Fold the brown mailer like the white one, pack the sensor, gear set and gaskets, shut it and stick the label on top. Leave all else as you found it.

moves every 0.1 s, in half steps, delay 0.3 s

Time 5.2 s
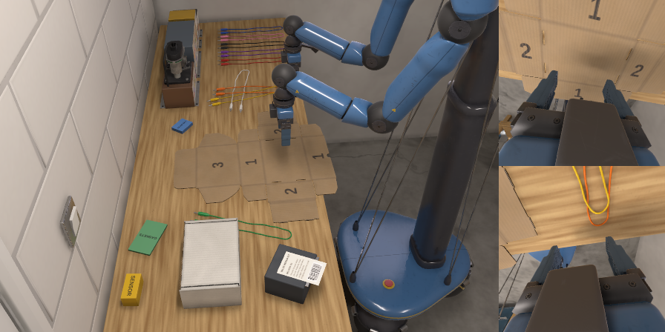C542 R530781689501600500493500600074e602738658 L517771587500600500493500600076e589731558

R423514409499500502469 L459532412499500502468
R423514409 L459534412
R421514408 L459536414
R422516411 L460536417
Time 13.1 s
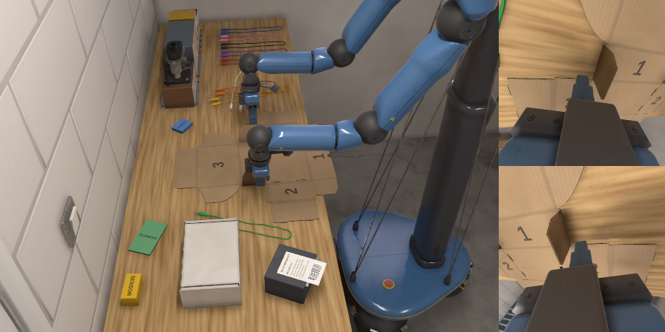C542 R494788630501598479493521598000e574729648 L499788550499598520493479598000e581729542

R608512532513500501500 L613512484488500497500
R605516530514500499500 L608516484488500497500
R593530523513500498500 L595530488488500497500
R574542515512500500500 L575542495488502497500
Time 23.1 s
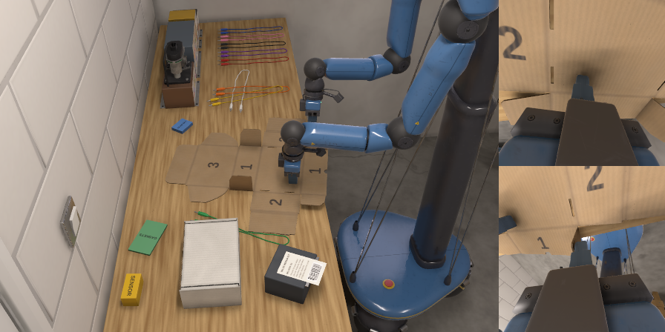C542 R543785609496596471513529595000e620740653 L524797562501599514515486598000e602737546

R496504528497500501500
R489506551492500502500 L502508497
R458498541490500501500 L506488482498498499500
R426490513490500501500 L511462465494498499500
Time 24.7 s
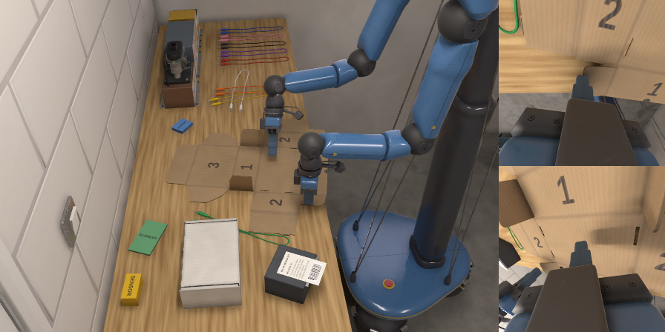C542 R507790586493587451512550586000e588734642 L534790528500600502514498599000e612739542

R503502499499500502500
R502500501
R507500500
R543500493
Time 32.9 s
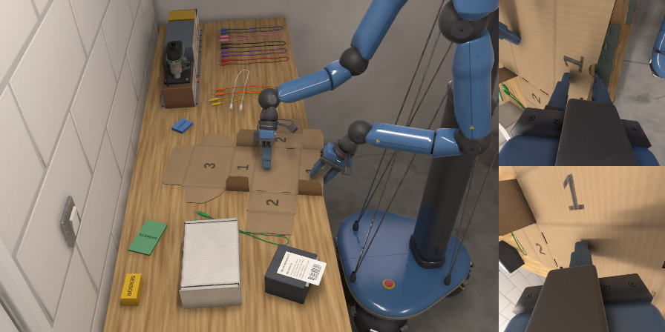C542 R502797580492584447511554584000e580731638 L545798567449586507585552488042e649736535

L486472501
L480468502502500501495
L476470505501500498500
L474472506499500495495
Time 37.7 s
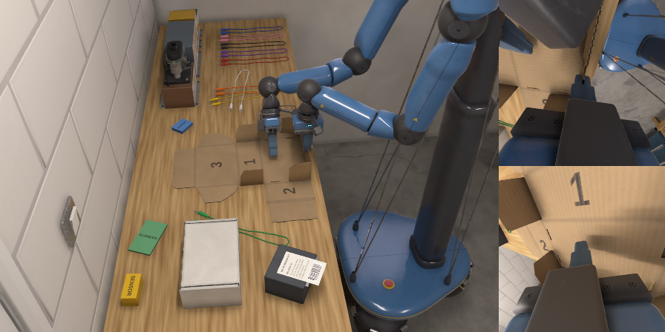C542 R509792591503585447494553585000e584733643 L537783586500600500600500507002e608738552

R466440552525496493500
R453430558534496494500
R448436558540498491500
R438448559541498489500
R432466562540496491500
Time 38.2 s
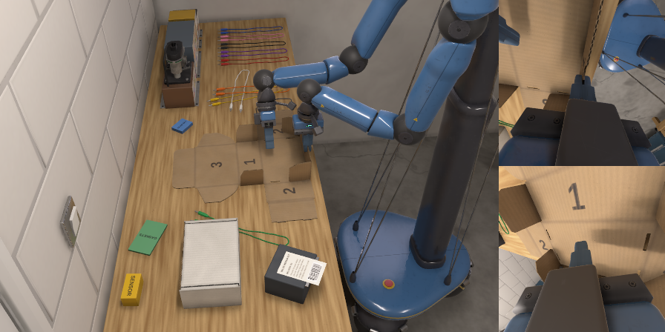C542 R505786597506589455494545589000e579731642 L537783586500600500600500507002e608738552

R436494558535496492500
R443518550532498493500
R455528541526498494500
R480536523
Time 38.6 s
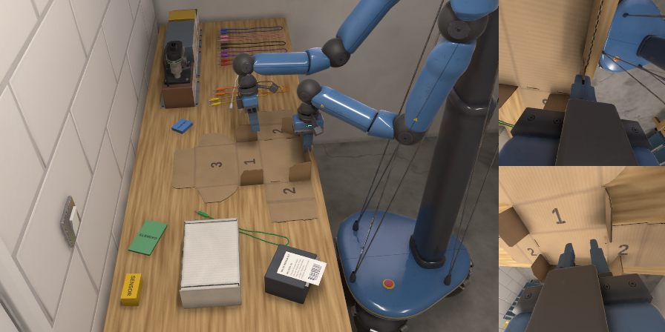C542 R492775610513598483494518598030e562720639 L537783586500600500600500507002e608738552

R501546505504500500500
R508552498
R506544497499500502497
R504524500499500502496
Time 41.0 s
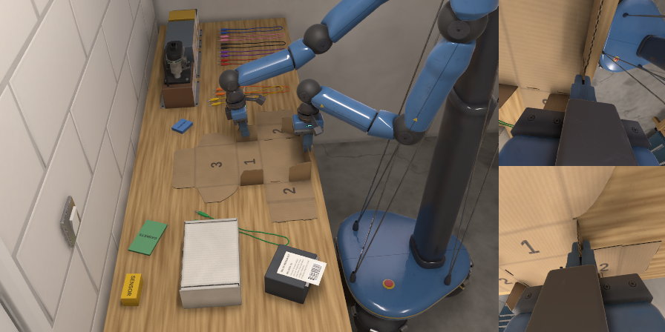C542 R485790618517598501493500600006e549706635 L537783586500600500600500507002e608738552

R511490502497500533500
R513490501496500535500
R513490501498500536500
R513492501497500537500
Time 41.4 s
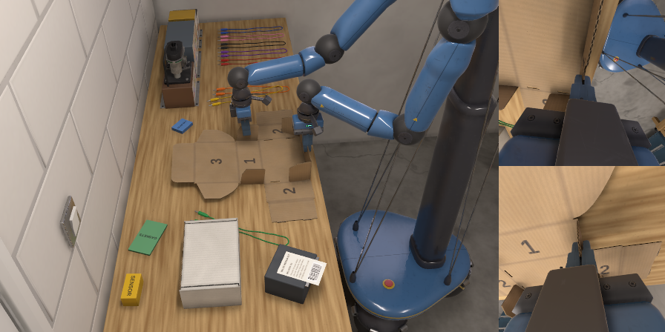C542 R486788618503600501493500600006e561719638 L537783586500600500600500507002e608738552

R515492502497500537500
R516494500498500536500
R514496499497500533500
R514496499498500531500
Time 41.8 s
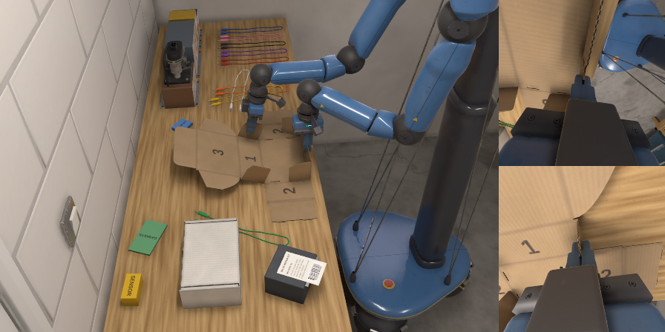C542 R489786619476597498493500600006e580731641 L537783586500600500600500507002e608738552

R515498502498500531500
R521500500497498521500
R528504500498498508500
R534512501
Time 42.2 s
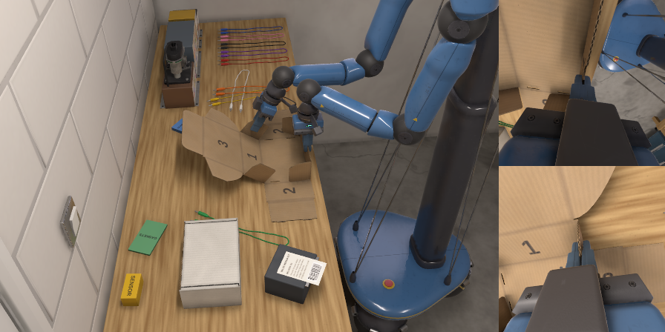C542 R493784619452587497494500600006e597737645 L537783586501600500600499507002e608738552

R538516501501498498500
R541522501
R539526500
R532528500
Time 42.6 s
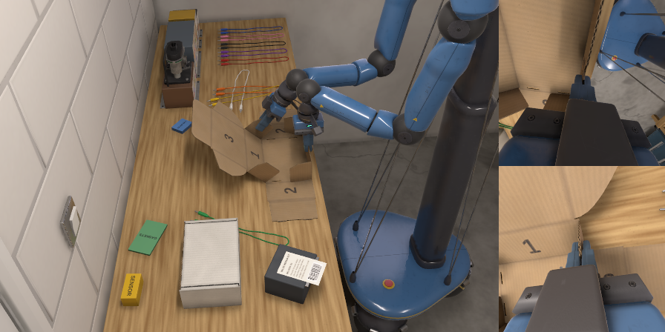C542 R497784620442581496494500600007e607739648 L538783586502600500600498506002e608738552

R523526500
R516522500
hold
hold
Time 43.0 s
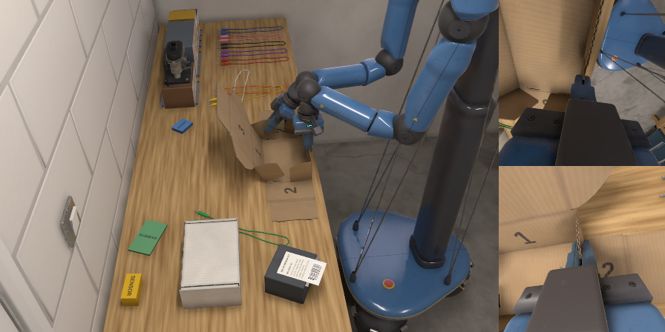C542 R504786620440580496493500600007e614740651 L538783586502600500600498506002e608738552

R505516499
R512520500500500500500
R517522503500500507500
R520524505500502512500
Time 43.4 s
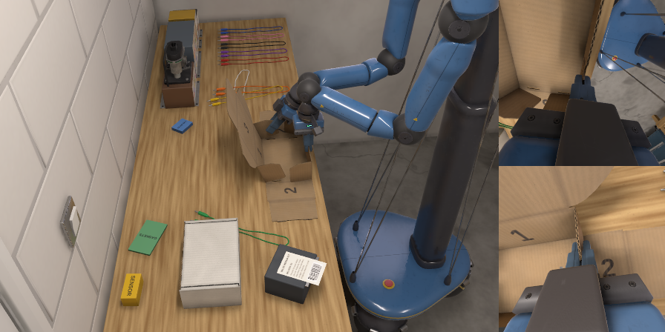C542 R506787620440580496494500600006e615740651 L538783586502600500600498506002e608738552

R521522503500502512500
R517522503499500509500
R511520502500500504500
R511522502499500502500
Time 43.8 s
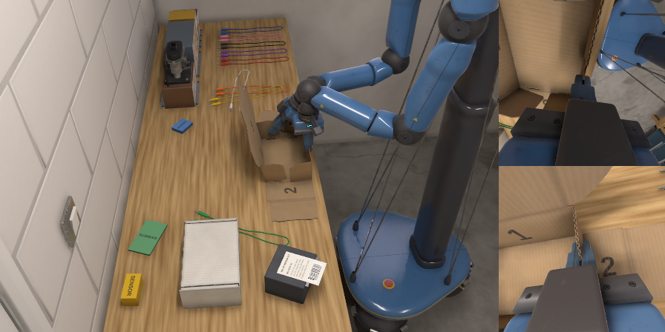C542 R508789621434575496495500600007e620740653 L538783586502600500600498506002e608738552

hold
hold
hold
R515528502501502491500
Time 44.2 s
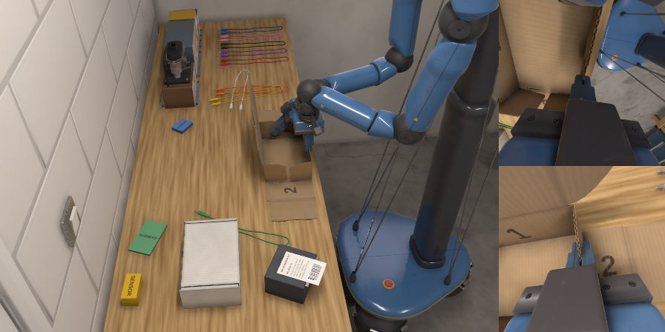C542 R509790621430571496494500600006e623739654 L538783586502600500600498505002e608738552

R520534502502502480500
R520532502500502484500
hold
hold
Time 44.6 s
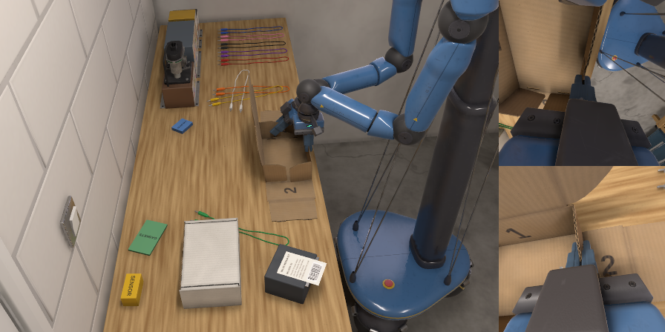C542 R509790621432573496494500600007e622740654 L538783586502600500600498505002e608738552

hold
L493508500499496502522
hold
hold
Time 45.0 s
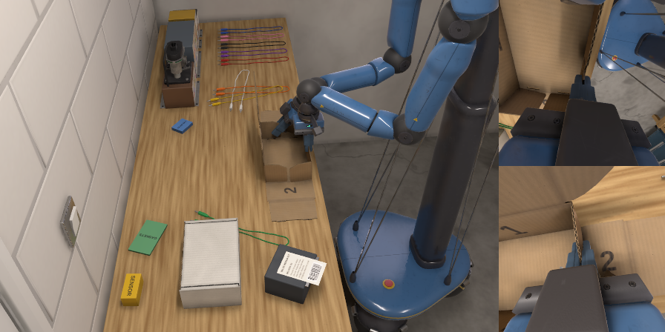C542 R511792621437578496494500600006e621740653 L538783586502600500600498505002e608738552

hold
hold
L498498499500498500500
L499492497502496501500
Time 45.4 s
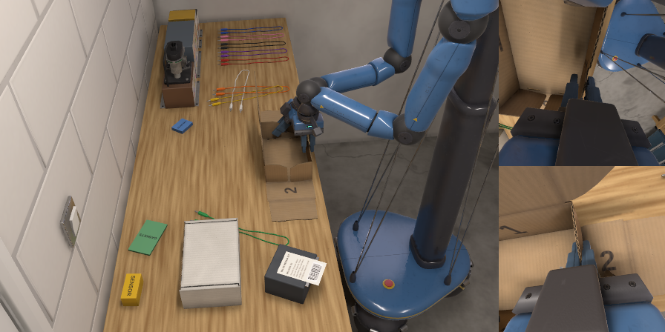C542 R511792621437578497494500600006e621740653 L538784586502600500600498506023e608738552

L492456486504486509500
L487424470507472516500
L481446445506456513500
L476486422505446507476
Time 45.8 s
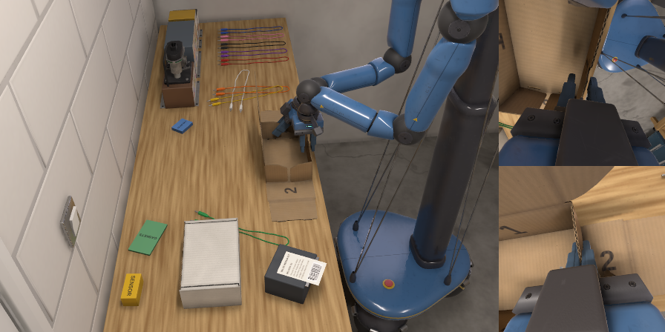C542 R511792621437578497494500600006e621740654 L537782586500600501600500509024e608738552

L473506411503442502500
L476510410503442499500
L478510411503442499500
L478512411501442498500
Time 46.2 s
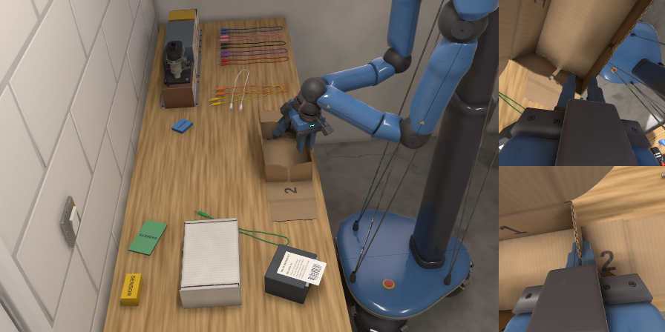C542 R511792621437578497494500600006e621740653 L533773572491600504590507543024e611739549

L479518412499442497500
L482522411500442496500
L485526410501444494500
L485526410501444494500
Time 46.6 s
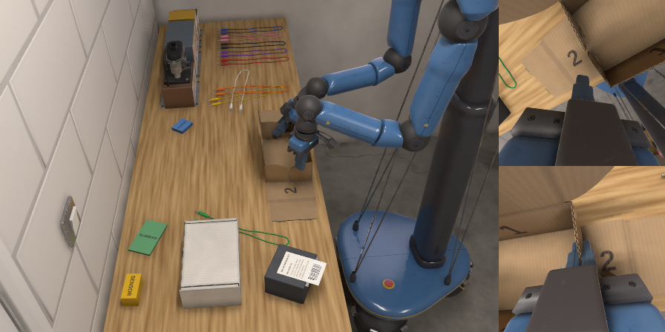C542 R511792621437578497494500600006e621740654 L528775552491600502562504578000e610739546

L486528409500442493500
L488536412501446491500
L488568424501462494500
L490592441499478497500
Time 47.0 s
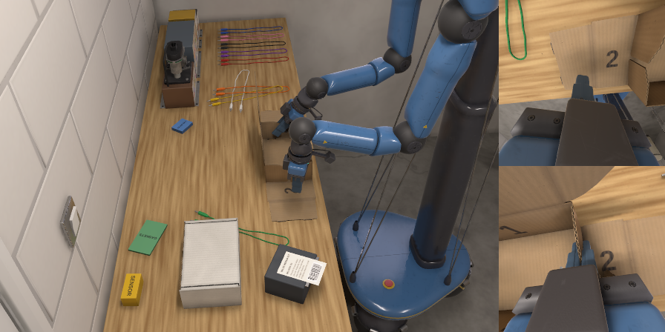C542 R511792621437578497494500600006e621740654 L525781532495600500522501598000e606738542

L496566467
hold
L499502502
hold
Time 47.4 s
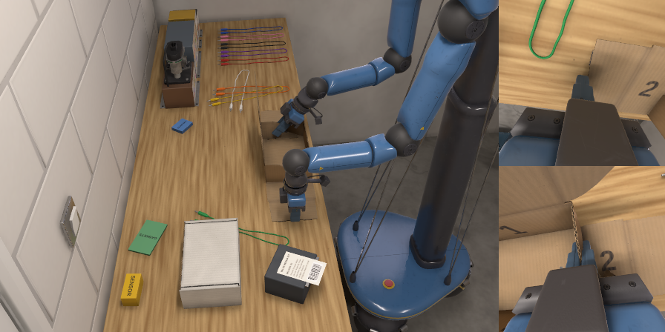C542 R511792621437578497494500600006e621740654 L523796517500600500496500600000e600736538

L499500502501500498500
hold
L499504502
L501510503
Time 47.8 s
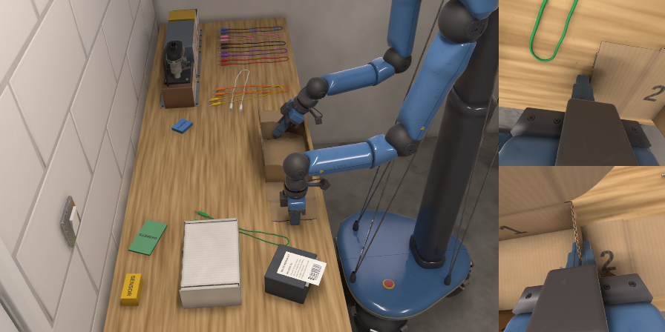C542 R511792621437578497494500600006e621740654 L523797516500600500496500600000e600736537

L500510507
L500504512
L499502513
L497502512
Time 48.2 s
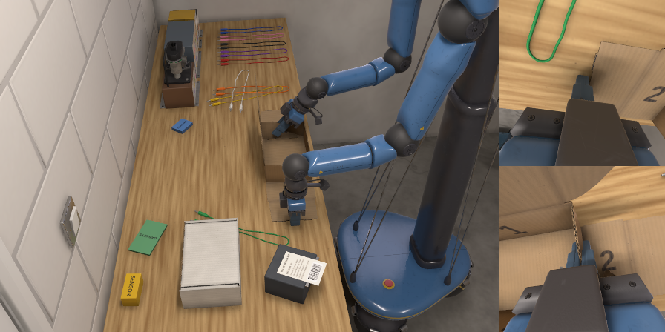C542 R511792621437578497494500600006e621740654 L523798517500600500496500600000e599736537

L498500511507500500500
L498500511516500500500
L498498511525502501500
L498494511534502501500
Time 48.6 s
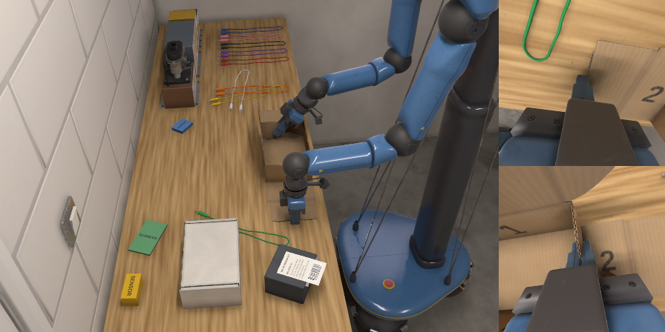C542 R511792621437578497494499600006e621740653 L523798518500600500496500600000e600736538

L498488511537500500500
L499484513536500502500
L500478516527500502500
L500472521514502499500
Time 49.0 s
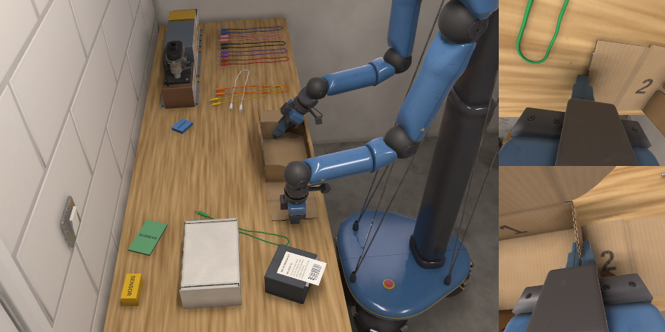C542 R511792621438578497494499600006e621740654 L523797518499598519496481598000e598735535

L499466525
L497462533
L498464540
L498468547
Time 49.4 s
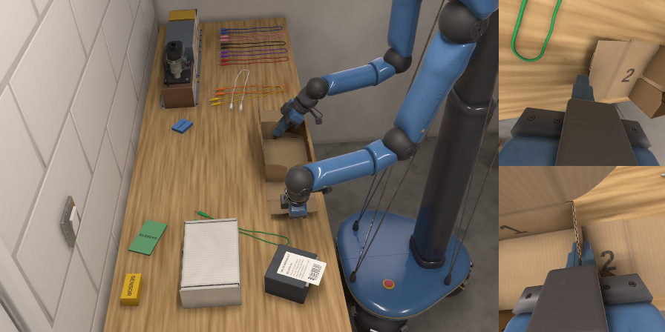C542 R511792621438578497495499600006e621740654 L522791520499594533496467594000e597735532

L498476543
L497484529
L499498502
L499514469
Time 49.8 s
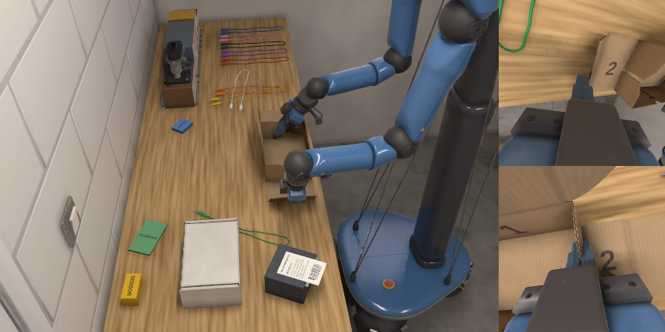C542 R511792621438578497495499600006e621740654 L522783528499594534497466594000e598735534

L499524449
L501532443
L501528454
L499512478
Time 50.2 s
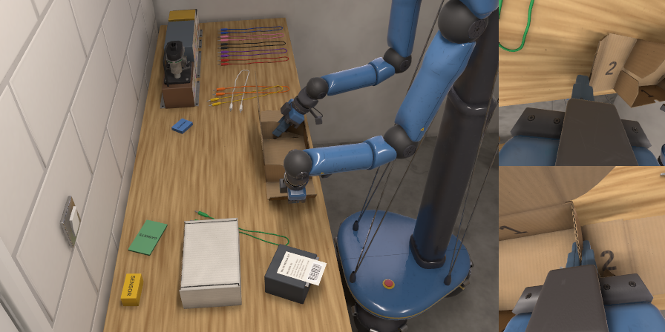C542 R511792621438578497495499600006e621740654 L522784525499594534497466594000e597735534

hold
hold
hold
hold
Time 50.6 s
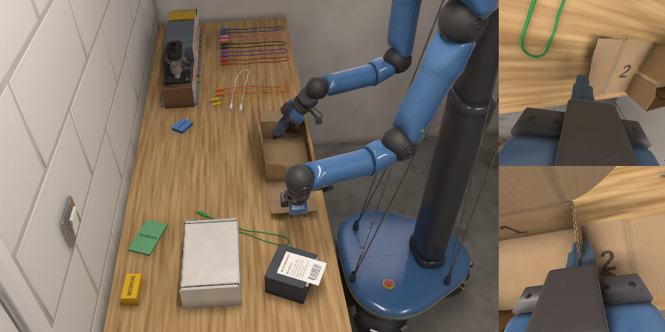C542 R511792621438578497495499600006e621740654 L523788518499594535497465594000e596734531

L486522501510496510500
L474542501520492518500
L482538503525490521500
L492524507526490522500
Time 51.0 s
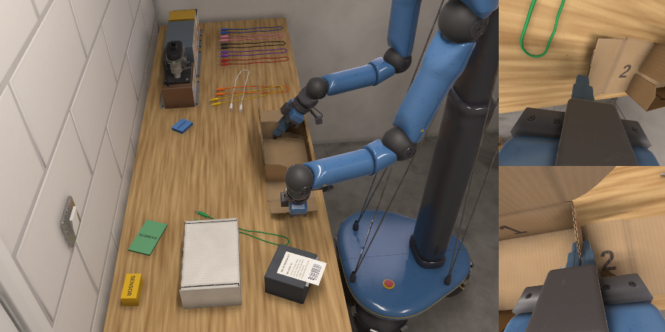C542 R511792621438578497495499600006e621740654 L522788518498594535497465593000e596734531

L498508511527490518500
L499494513528490516510
L498488515526492511508
L499484518525494505527
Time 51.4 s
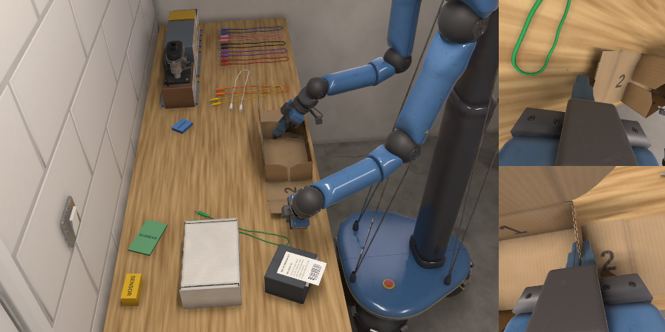C542 R511792621438578497495499600006e621740654 L519796519481583552497447585000e598734529

L496476528525496505500
L497472537525498505540
L497470545521498503500
L496470551519496504537
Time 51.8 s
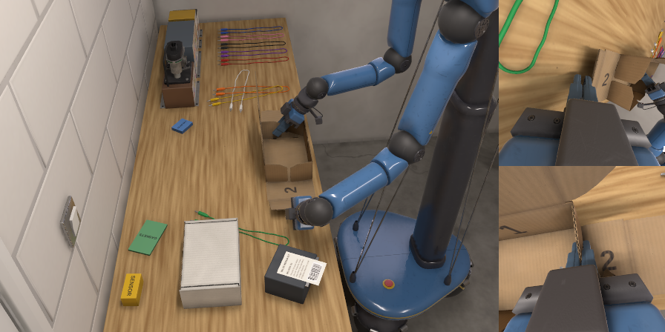C542 R511792621438578497495499600006e621740654 L519792523472570566497431572010e600735528

L497472561517496503500
L495472564514496504515
L494472570511496504500
L495476576508498502511
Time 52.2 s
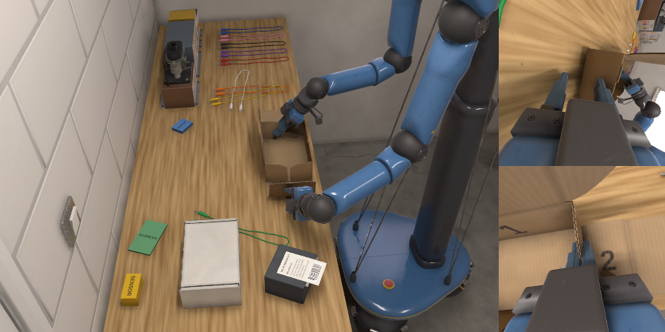C542 R511792621438578497495499600006e621740654 L519785533468557575498420560056e603736530

L495484576501498503500
L496490574495496501500
L496496574490496501500
L496500571486498504497
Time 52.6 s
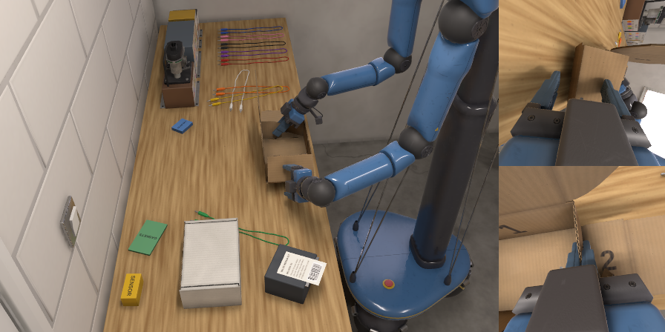C542 R511792621438578497495499600006e621740654 L518779549465551578498416554075e609738537

L497508558477498503500
L498516540467496502500
L497518521461496500497
L497518510456498500492
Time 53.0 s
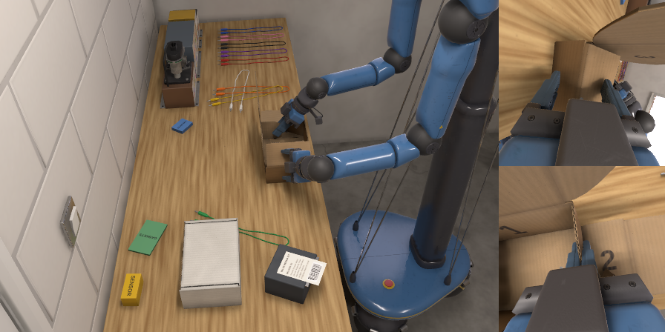C542 R511792621438578498495499600006e621740653 L518778565461558572498421562075e617739542

L498522508456500500500
L499522506457500498490
L497524501455500497490
L498524503458502497491
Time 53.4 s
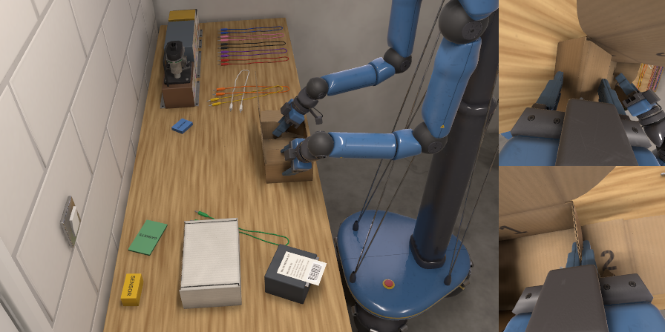C542 R511792621438578497495499600006e621740653 L518782569459577550497445583064e621740544

L498524499460502498500
L498524499463500497490
L497522494467500497500
L499522495474500497490
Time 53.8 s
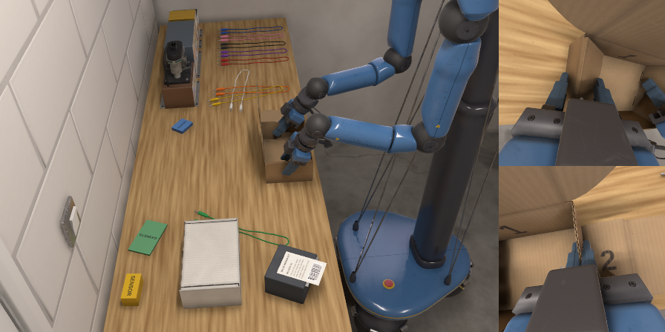C542 R511792621438578498495499600006e621740653 L518785568460589520497476597047e620740545

L499520490485500498490
L499518495494500499490
L501516491493500496490
L500514493491500495490
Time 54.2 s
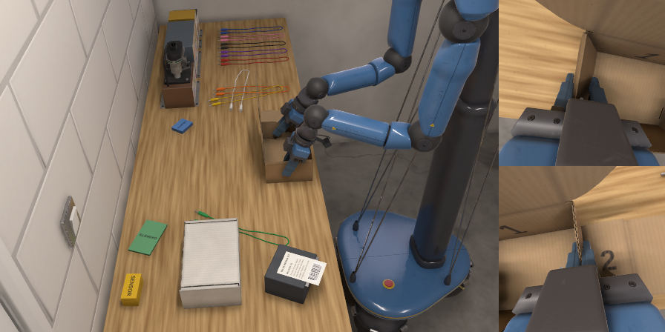C542 R511792621438578498495499600006e621740653 L518788566460592498496500600029e618739546

L500512496492500498490
L500510500497500498491
L499508502497500498492
L499508502494500499493
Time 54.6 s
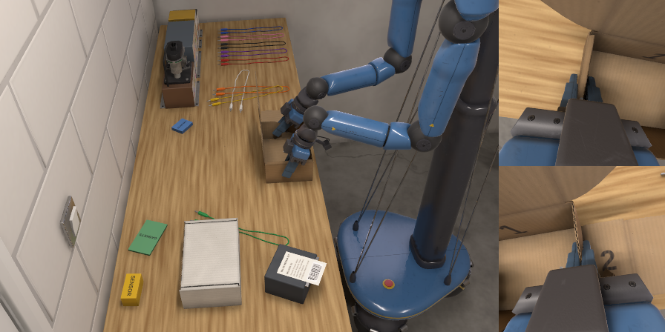C542 R511792621438578498495499600006e621740653 L518789564460592495496503600017e618739546

L499508502494500499493
L499508502495500497493
hold
hold
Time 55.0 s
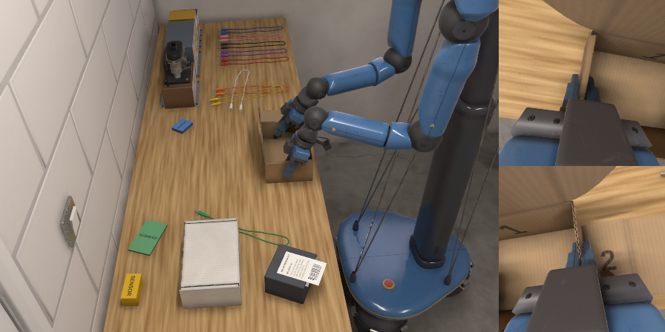C542 R511792621438578498495499600006e621740653 L518789564460592496497503600013e618740546

hold
hold
hold
hold
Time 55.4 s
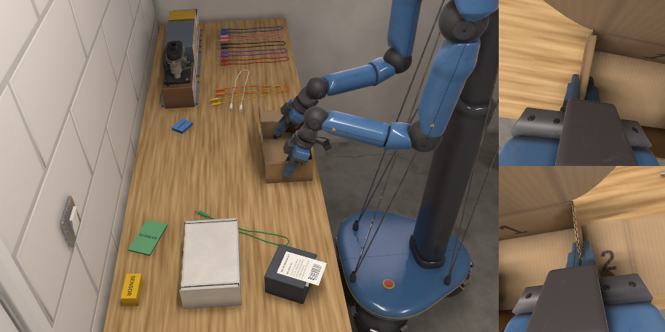C542 R511792621438578498495499600006e621740653 L518789564460592496496503600013e618740546

hold
hold
L500520504494500499506
L500530504
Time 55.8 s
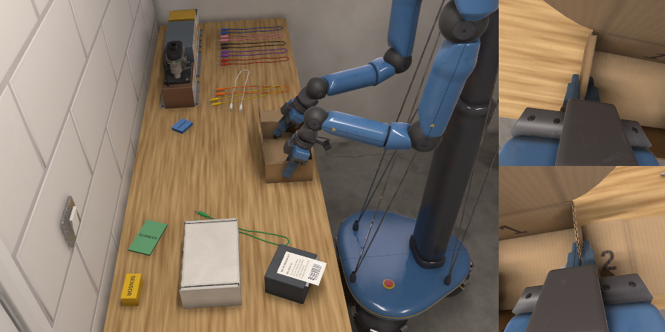C542 R511792621438578498495499600006e621740654 L518789564460592496497503600013e618739546

L501542503
L501552503
L501558503495500497506
L501552503
